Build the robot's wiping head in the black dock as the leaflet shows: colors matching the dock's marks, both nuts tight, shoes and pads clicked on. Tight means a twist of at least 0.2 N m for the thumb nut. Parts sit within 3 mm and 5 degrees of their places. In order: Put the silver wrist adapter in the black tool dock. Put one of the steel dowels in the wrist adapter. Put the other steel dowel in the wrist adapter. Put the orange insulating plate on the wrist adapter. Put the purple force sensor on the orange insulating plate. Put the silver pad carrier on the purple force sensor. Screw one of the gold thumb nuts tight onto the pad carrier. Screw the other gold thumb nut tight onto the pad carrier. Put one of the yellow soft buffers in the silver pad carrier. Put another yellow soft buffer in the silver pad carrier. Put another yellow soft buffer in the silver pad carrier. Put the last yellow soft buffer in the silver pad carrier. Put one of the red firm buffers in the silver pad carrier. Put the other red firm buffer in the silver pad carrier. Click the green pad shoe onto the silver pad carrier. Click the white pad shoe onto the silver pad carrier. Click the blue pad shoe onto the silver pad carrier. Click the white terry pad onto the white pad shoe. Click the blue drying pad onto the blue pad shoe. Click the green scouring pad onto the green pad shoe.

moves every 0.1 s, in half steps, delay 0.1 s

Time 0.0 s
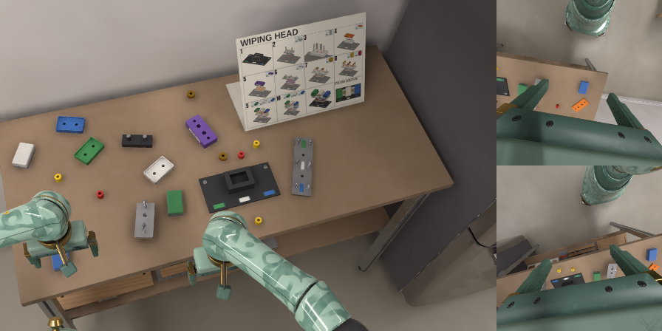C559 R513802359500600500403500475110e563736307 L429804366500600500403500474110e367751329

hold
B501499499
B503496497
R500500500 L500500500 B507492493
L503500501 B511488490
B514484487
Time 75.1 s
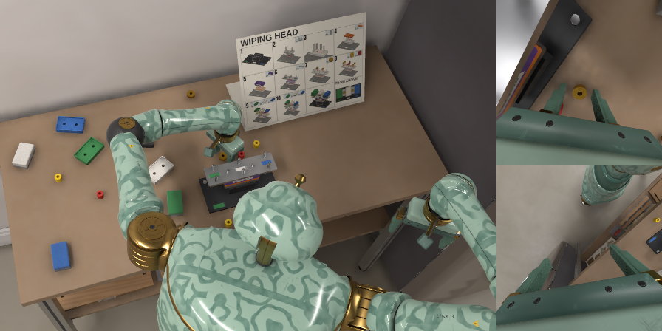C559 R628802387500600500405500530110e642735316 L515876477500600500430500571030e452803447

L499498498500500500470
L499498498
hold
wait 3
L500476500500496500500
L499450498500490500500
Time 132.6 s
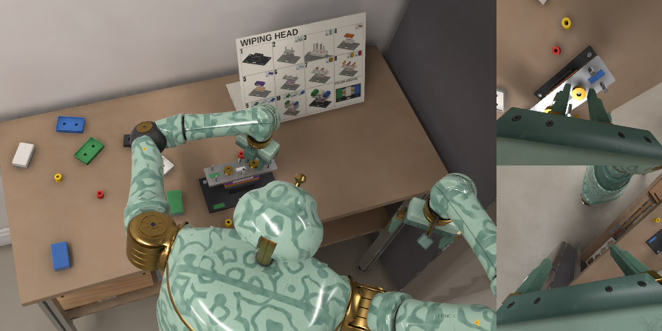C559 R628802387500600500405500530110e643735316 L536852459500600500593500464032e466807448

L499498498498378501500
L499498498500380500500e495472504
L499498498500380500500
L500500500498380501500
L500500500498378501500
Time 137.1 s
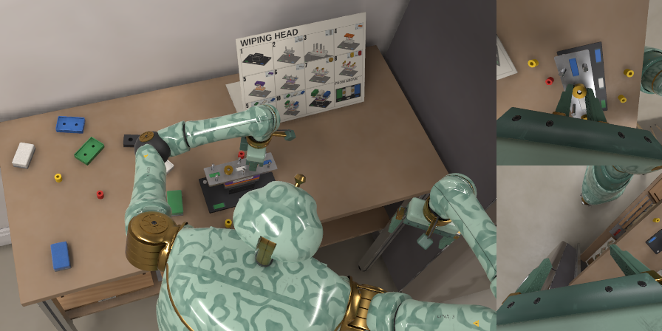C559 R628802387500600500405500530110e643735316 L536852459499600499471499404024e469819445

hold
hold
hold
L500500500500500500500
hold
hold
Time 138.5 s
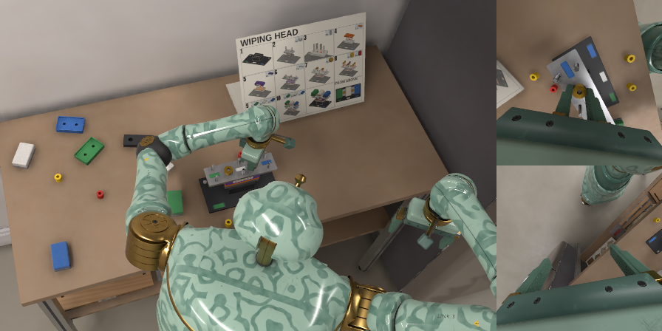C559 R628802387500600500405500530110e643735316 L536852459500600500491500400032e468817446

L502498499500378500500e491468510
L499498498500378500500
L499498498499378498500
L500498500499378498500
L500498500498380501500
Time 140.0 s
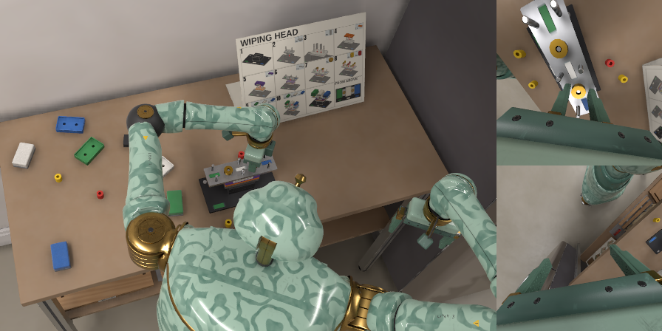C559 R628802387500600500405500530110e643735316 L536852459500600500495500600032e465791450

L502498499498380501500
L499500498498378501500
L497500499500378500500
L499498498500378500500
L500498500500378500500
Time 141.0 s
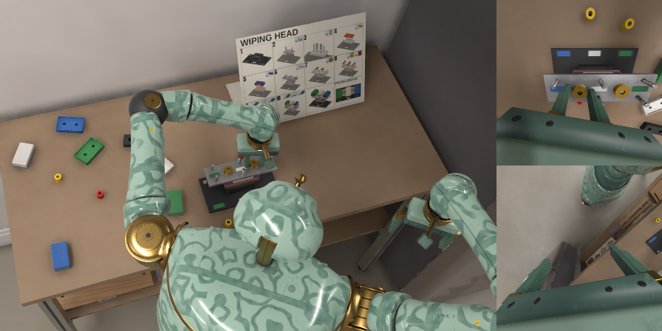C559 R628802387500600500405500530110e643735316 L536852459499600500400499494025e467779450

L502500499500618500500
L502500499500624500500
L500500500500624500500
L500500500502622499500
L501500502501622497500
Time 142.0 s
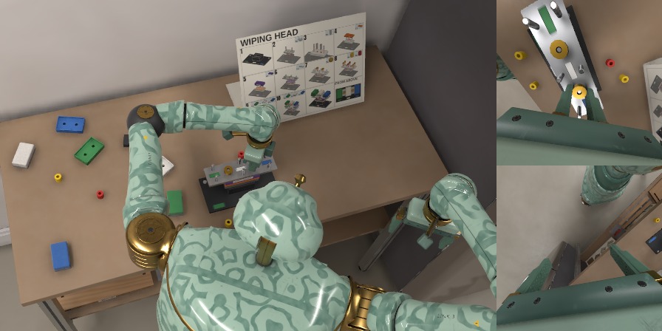C559 R628802387500600500405500530110e643735316 L536852459500600499549501587025e465796450

L501500502502622499500
L502500504501622497500
L502500504501622497500
L502500504502622499500
L502500504502622499500
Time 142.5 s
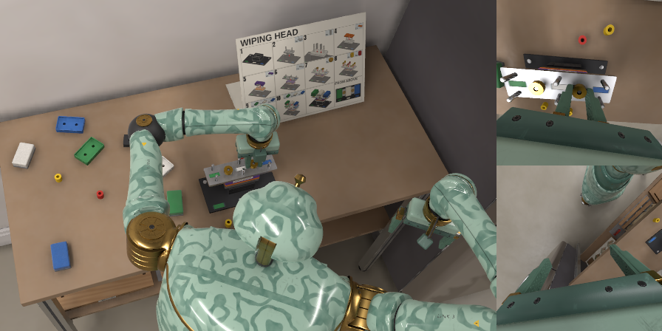C559 R628802387500600500405500530110e643735316 L536852459500600499600500497024e466804449

L502500504501622497500
L503500503501622497500e507542491
L503500503501622497500
L503500503502622499500
L503500503501622497500
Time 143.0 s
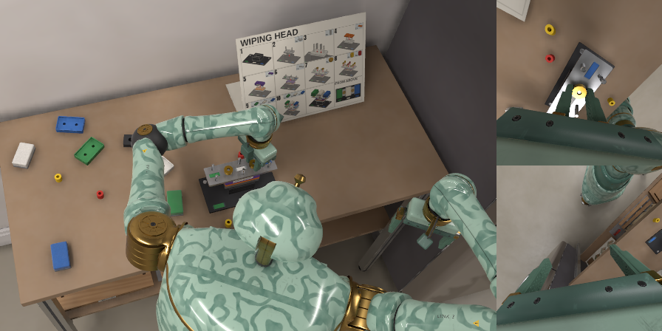C559 R628802387500600500405500530110e643735316 L536852459499600499533499405024e467813447

L503500503501622497500e513542488
L503500503501614497500
L503500501502574499500
L503500501502528499500
hold
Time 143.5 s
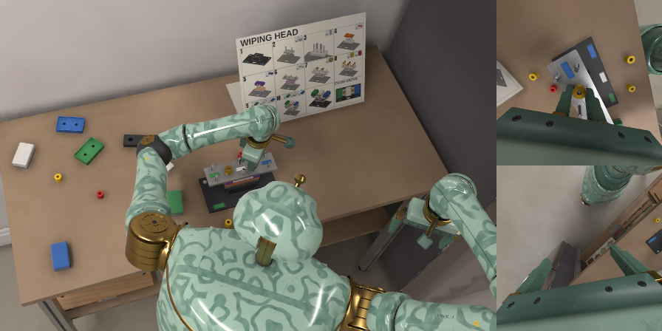C559 R628802387500600501405500530110e642735316 L536852459499600499458499409024e469820445

hold
L500500500500500500500
hold
hold
hold
L500500500500500500500
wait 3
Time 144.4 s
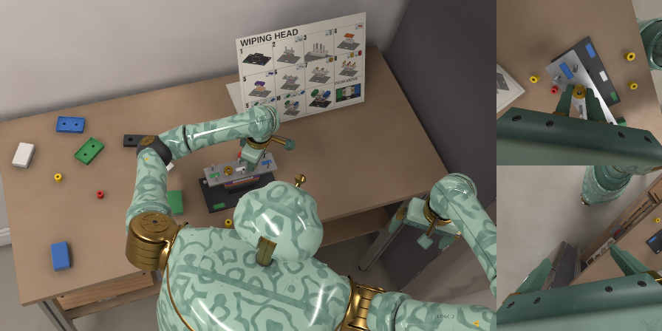C559 R628802387500600500405500530110e643735316 L536852459500600500457499410024e469820445

L500500500500492500510
L501500502500450500508
L503498501500404500500
L503498501500380500500
L500498500500378500500e489468509
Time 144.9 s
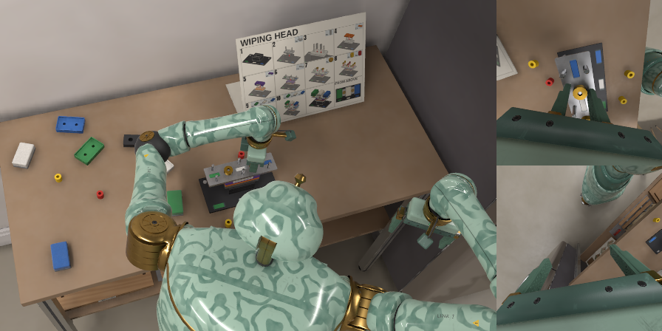C559 R628802387500600500405500530110e642735316 L536852459499600500512500401032e468815447

L500498500500378500500
L499498498500378500500
L499500498500376500500
L499500498500376500500
L500498500499378498500e493472505
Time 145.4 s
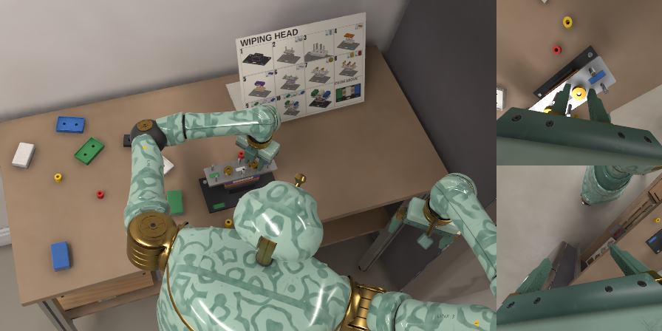C559 R628802387500600500405500530110e643735316 L536853459500600500594500467032e466805449

L500498500500378500500
L499500498498376501500
L500498500500376500500
L500498500500378500500
L499498498500378500500
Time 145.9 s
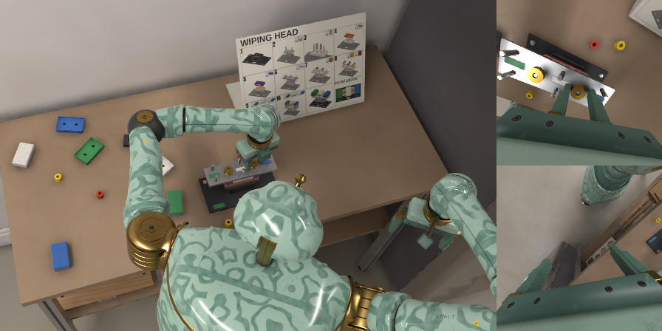C559 R628802387500600500405500530110e642735316 L536852459500600500572500569032e465797450

L499498498498376501500e501474502
L500498500500376500500
L500500500500378500500
L499500498500378500500
L499498498499378498500
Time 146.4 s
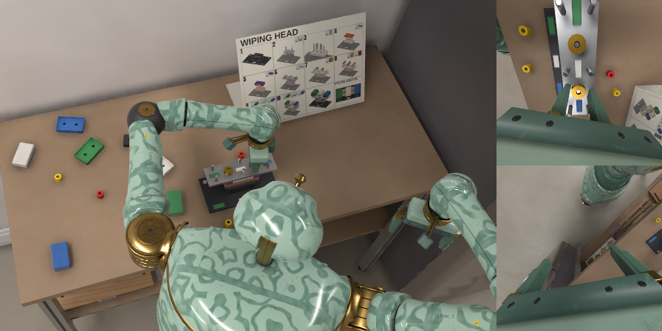C559 R628802387500600500405500530110e642735316 L536853459499600500470500596032e466789450

L500498500499376498500
L500498500498376501500
L500498500498376501500
L499498498500378500500
L499500498500378500500
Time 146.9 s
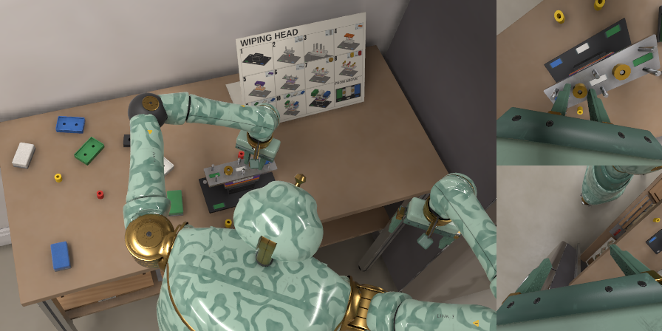C559 R628802387500600500405500530110e642735316 L536852459500600500401500516032e467780450

L499500498500378500500
L500498500500384500500
L499498498500426500500
L499498498500480500468
L498500501500544500500
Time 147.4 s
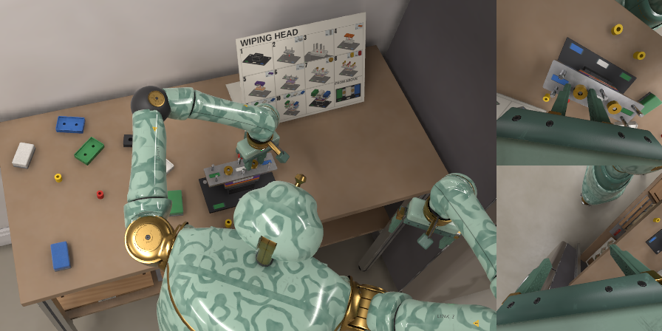C559 R628802387500600500405500530110e642735316 L536852459500600500417500444028e469773449

L498500501500594500500
L501500502500620500500
L501500502500626500500
L501500502501626497500
L501500502501626497500
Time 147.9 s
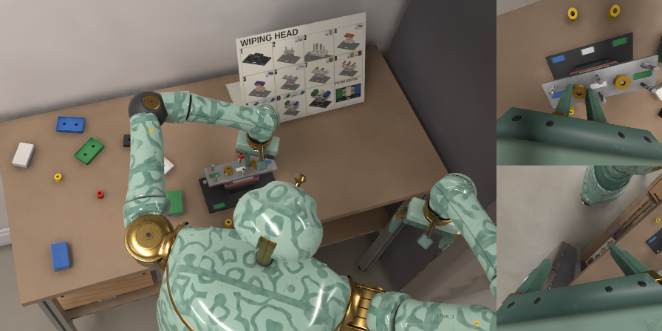C559 R628802387500600500405500530110e642735316 L536852459500600500407500537024e467782450

L503500501499624498500
L503500501500624500500
L503500501502624499500
L503500501501626497500
L503500501501624497500
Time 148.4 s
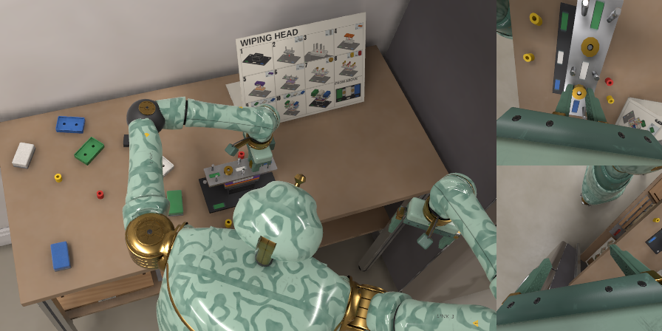C559 R628802387500600500405500530110e642735316 L536852459500600500491500600024e465790450

L503500501501624497500
L503500501502624499500e499540498
L503500501502626499500
L503500501502626499500
L503500501501624497500
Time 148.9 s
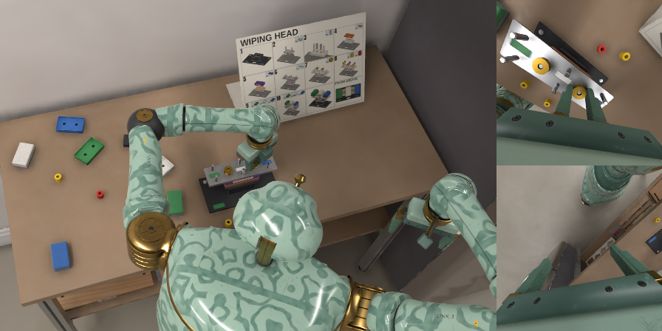C559 R628802387500600500405500530110e642735316 L536853459499600500585501552024e465799450

L503500501501624497500
L503500501501624497500
L503500501501626497500e506540493
L503500501501626497500
L503500501501624497500
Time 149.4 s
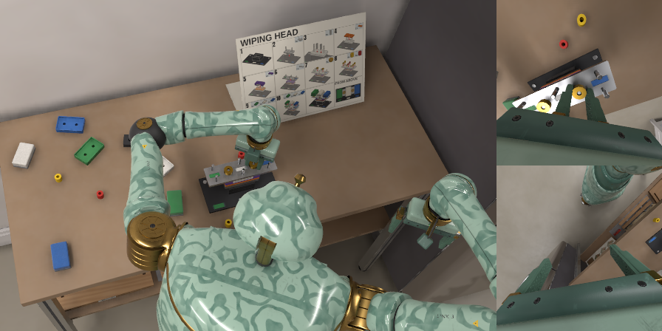C559 R628802387500600500405500530110e642735316 L536853459499600500585500448024e466808449

L500500500500496500500
hold
hold
hold
hold
L499498498500522500500
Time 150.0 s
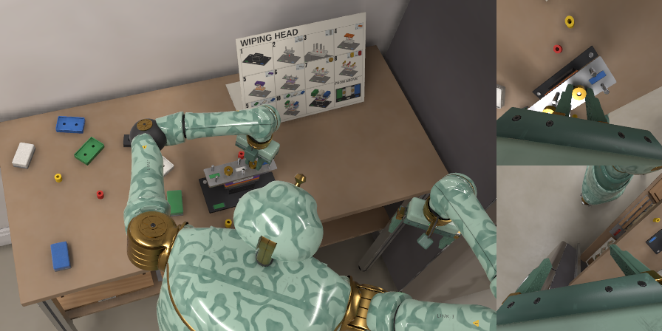C559 R628802387500600500405500530110e642735316 L536853459499600500586500449024e466807449

L499498498500544500500
L500498500500554500500
L500498500500556500500
L497500499500556500500e504522494
L497500499500554500500
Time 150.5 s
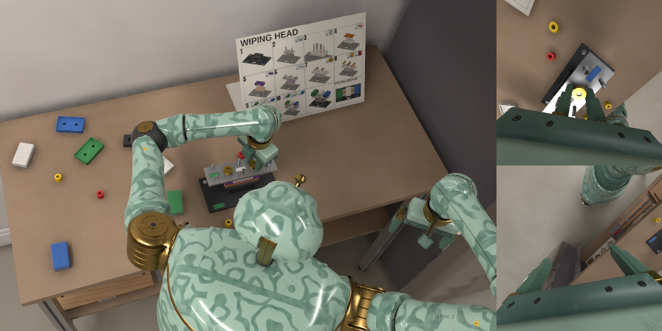C559 R628802387500600500405500530110e642735316 L536853459499600499561500421025e467810448

L498500501500534500500
hold
hold
L498500501500520500500
L498500501500536500500
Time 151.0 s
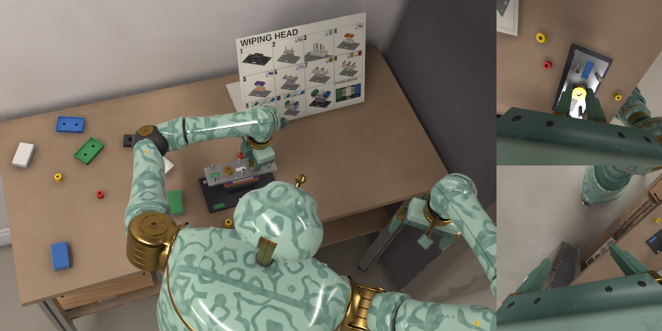C559 R628802387500600500405500530110e643735316 L536853459499600499543500410024e467812447

L498500501500530500500
hold
hold
L498500501500502500510
L498500501500502500509
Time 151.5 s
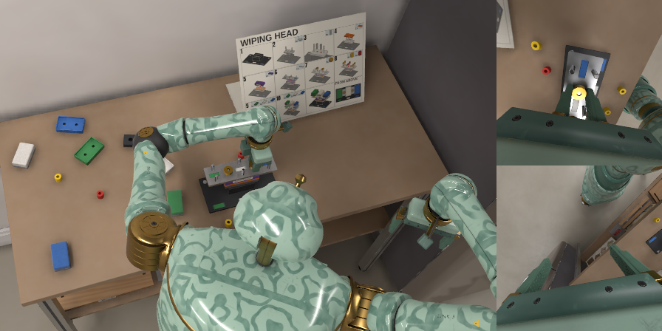C559 R628802387500600500405500530110e643735316 L536853459499600499528499404025e467813447

hold
hold
L500494500
L500472500
L500454494502498499500
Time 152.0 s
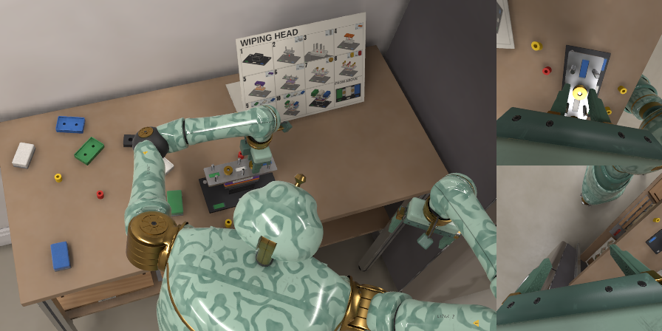C559 R628802387500600500405500530110e643735316 L536852459499600499527499404034e467812448

L505460465500490500500
L510482435500480500500
L514512417500472500500
L514534412500466500500
L515546414500464500500e518524497
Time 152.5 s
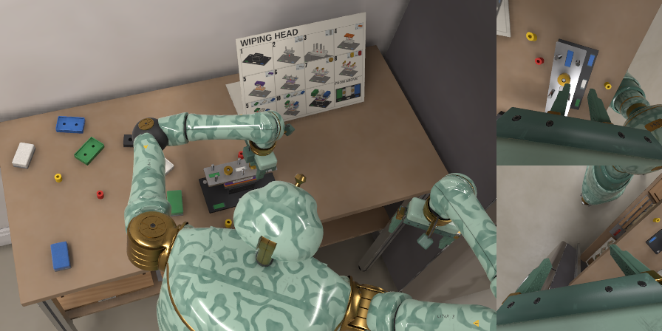C559 R628802387500600500405500530110e643735316 L538848446500600500542500409034e468807449

L516550416500464500507
L514556423499466498500
L510558435499470498500
L507554458499478498500
L504544479500486500500
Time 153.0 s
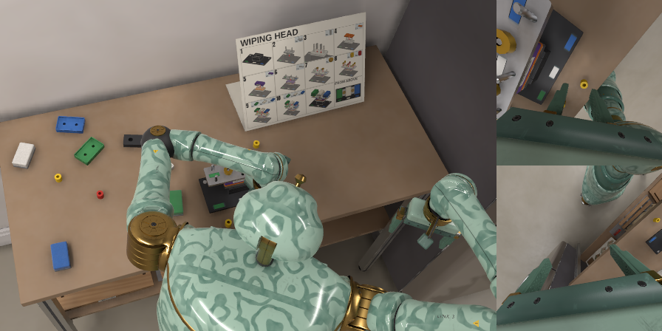C559 R628802387500600500405500530110e642735316 L542862427500600501567501425041e473815447

L501526491
hold
hold
hold
L498518501497498499500
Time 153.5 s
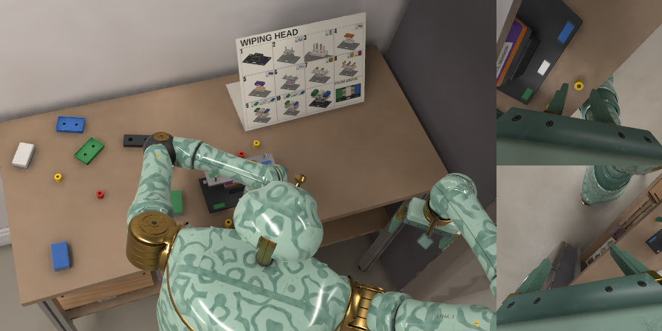C559 R628802387500600500405500530110e642735316 L542867425500600501570501428041e474818446

L497536499
L497544499
L499538498
L499522498
hold
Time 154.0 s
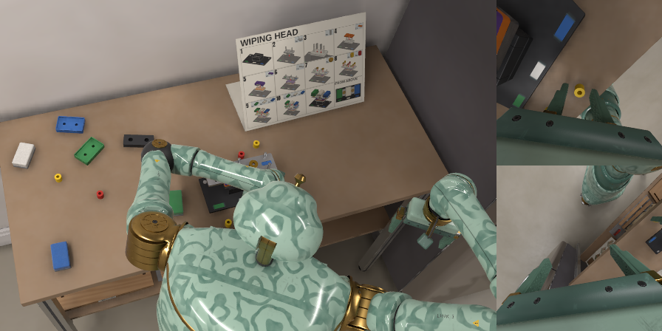C559 R628802387500600500405500530110e642735316 L542875425500600500570500429041e472824443

hold
L500498500500500500474
hold
hold
hold
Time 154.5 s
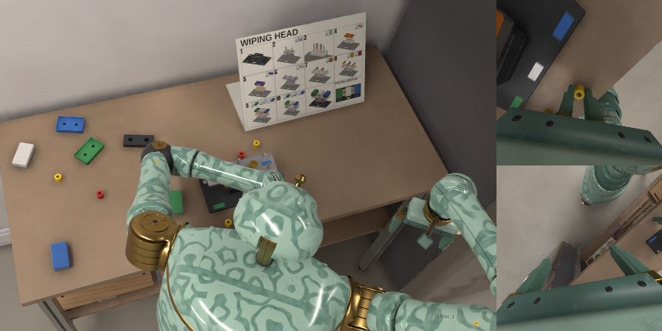C559 R628802387500600500405500530110e642735316 L542875425500600500570500429018e472824443

hold
L499500498
Le498508496
hold
hold
L501472508500496500500
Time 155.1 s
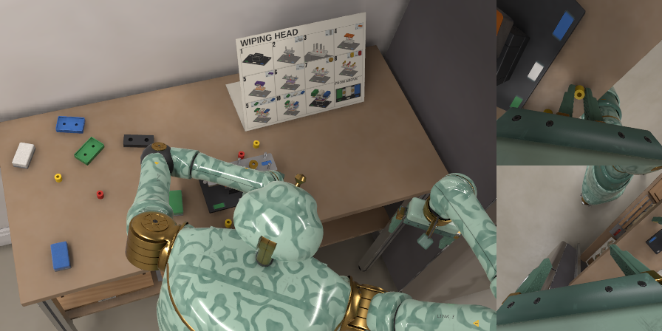C559 R628802387500600500405500530110e642735316 L542875425500600500570500429017e472825443

L503444518500492500500
L507424545500486500500
L510418567500480500500
L512418583500476500500
L515422589500474500500
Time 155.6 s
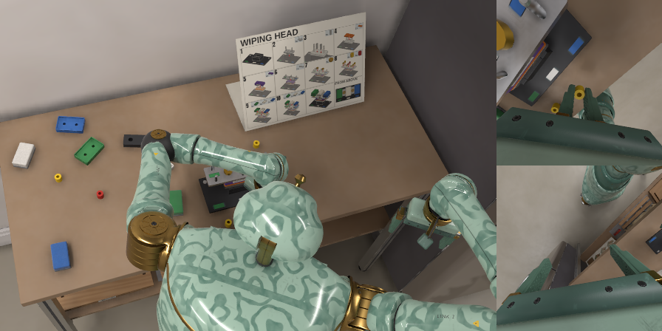C559 R628802387500600500405500530110e642735316 L543859436500600500578499438017e473810448

L515426589500474500500
L514434587500476500500
L511458569500484500500e517474504
L507482549500490500500e513494501
L503496524
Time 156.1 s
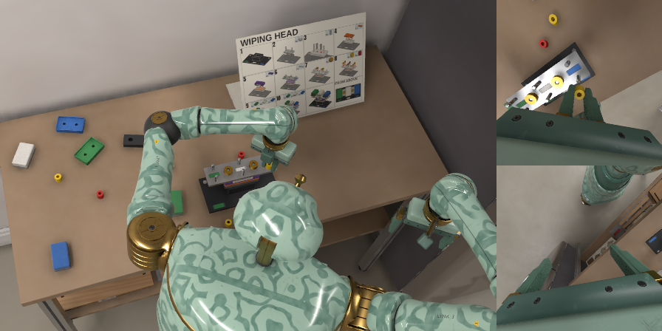C559 R628802387500600500405500530110e642735316 L547844456500600499589499454017e476800450

L501498508503498501500
hold
hold
hold
hold
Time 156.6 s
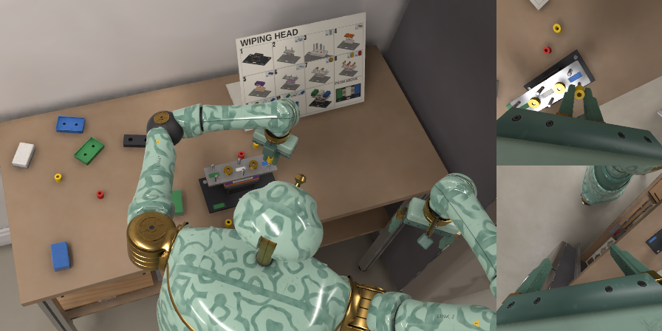C559 R628802387500600500405500530110e642735316 L547844459500600500589500455017e476800450

L499500498
L499502498
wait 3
L499498498
L498500494502500499500
L500502494
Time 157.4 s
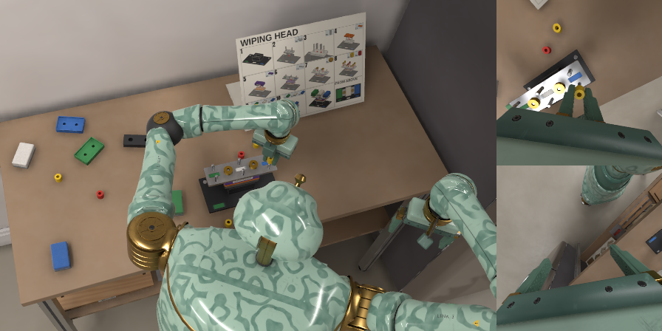C559 R628802387500600500405500530110e642735316 L547844458500600500589500455017e476800450

L500506496
L499508498500492500500
L500506500500476500500
L500502500500464500500
L500500500500458500500
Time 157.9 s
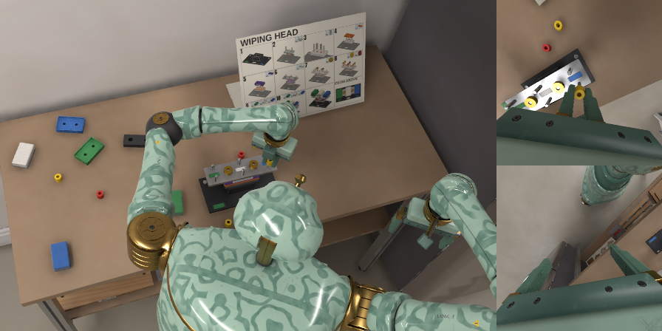C559 R628802387500600500405500530110e642735316 L547846458500600501595500469017e476800450

L499502498498458501500
L500502500498460501500
L500502500500460500500
L500502500500460500500
L499502498500460500500
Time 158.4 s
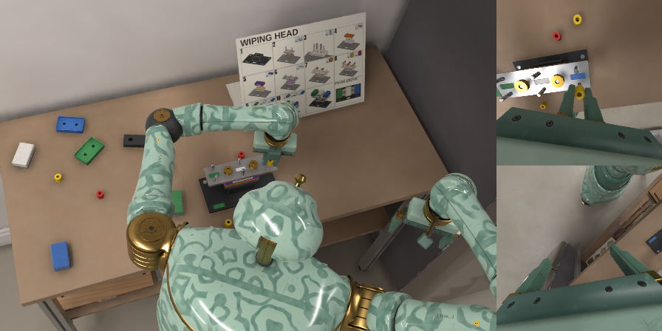C559 R628802387500600500405500530110e642735316 L547847458500600500600500502017e476797451

L499502498500460500500
L498502501500460500500
L498502501500462500500
L500504500498470501500
L499508498
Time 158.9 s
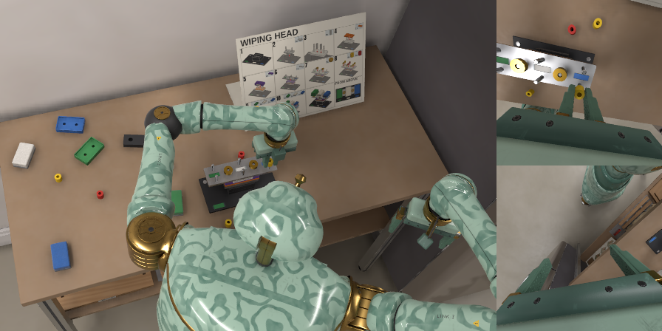C559 R628802387500600500405500530110e642735316 L547847458500600500593500536017e476794451

L499510498500496500500
L499512498
L500512500
L500512500
L500510500
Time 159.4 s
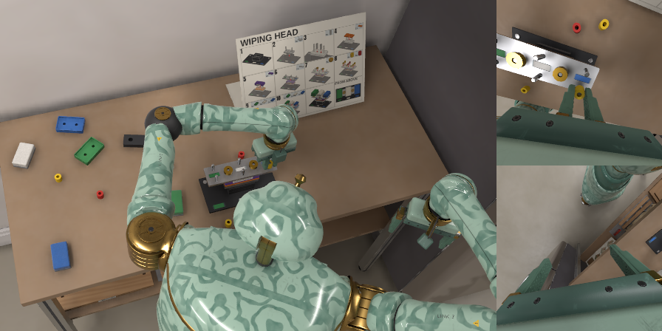C559 R628802387500600500405500530110e642735316 L547851458499600499592501540018e476796451

L500510500
L500510500
L499508498
L499504498
hold
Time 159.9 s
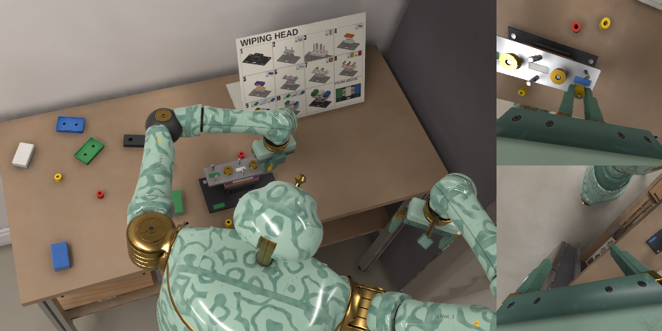C559 R628802387500600500405500530110e642735316 L547853458499600500592501540018e476797451

hold
L500500500500500500510
L500500500500500500509
hold
hold
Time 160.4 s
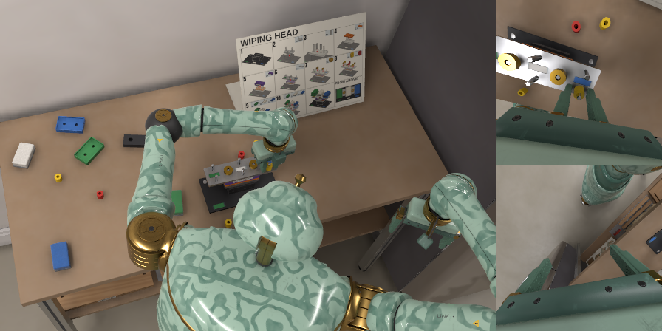C559 R628802387500600500405500530110e642735316 L547853458499600500592501540027e476798451

L499484498
L497456499
L474444506
L431456517500502500500
L395480528
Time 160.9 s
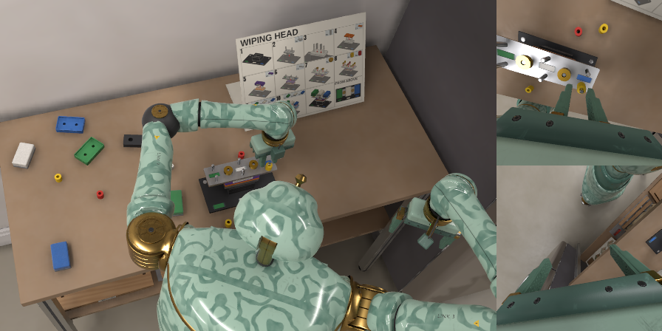C559 R628802387499600500405499530110e642735316 L538844460500600500592500539027e470792451

L377502533500502500500e388516481
L373518528500504500514
L372524520
L371524511500504500500
L370522505500504500500
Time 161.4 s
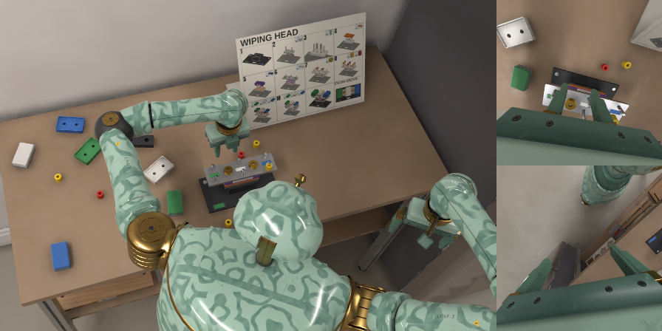C559 R628802387499600500405499530110e643735316 L506848465501600500593499536041e440796442

L369524497499504503500
L371522490499504503500
L371522485500504500500
L370522484500504500500
L370524484501504502500
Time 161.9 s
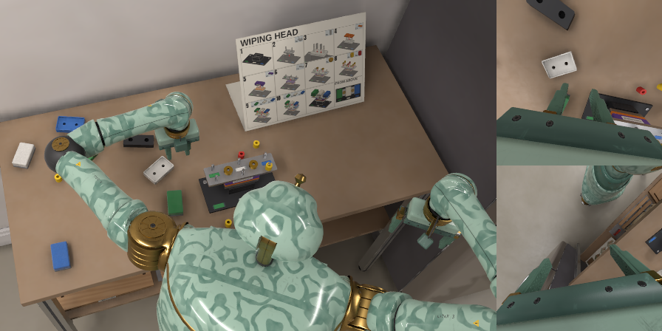C559 R628802387500600500405499530110e643735316 L475854463501600500594499533041e415797422

L372522483501504502500
L375522484500504500500
L373522485500504500500
L372522483500504500500
L372520483500504500500
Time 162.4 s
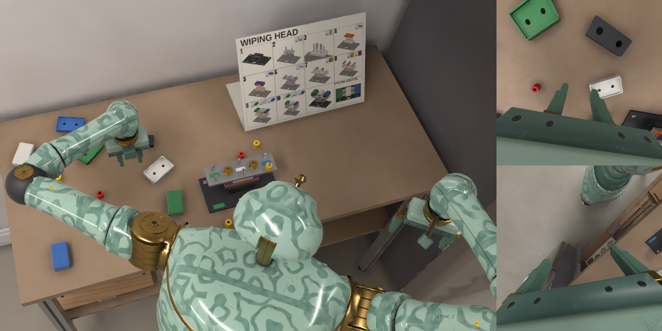C559 R628802387500600500405499530110e643735316 L442860459501600500595499530041e402791400

L373520485500504500500
L373522485501504502500e485486448
L375522484501504502500
L379520484
L394518485500502500500
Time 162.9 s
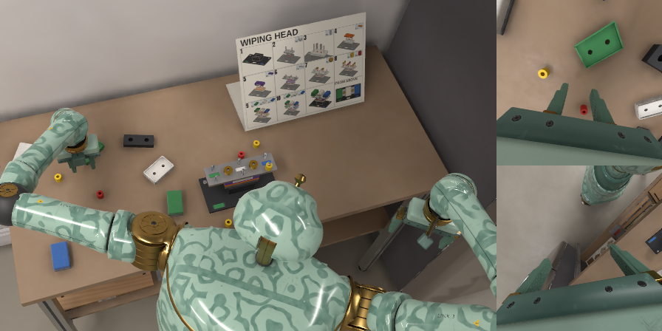C559 R628802387500600500405499530110e643735316 L410865454501600500596499527041e399786387

L418514490501502502500
L450508494501502502500
L480502498
hold
hold
